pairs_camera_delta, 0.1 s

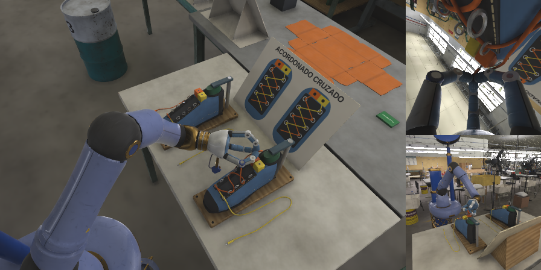R 162 47 791, 97 18 -14, 23 -79 57, 0, tips 0 -11 133, 8 5 132, -3 2 133. Base. Camera 856, 0 -61 -79

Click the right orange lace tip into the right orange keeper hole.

position x=+0 y=+2 z=+3 grip=+1 thumb thumb_x=+0 thumb_y=+3 thumb_z=-2 index index_x=-4 index_y=-2 index_z=-2 middle middle_x=+3 middle_y=-2 middle_z=-2 | base forward=+0 left=+0 turn_left=+0.0
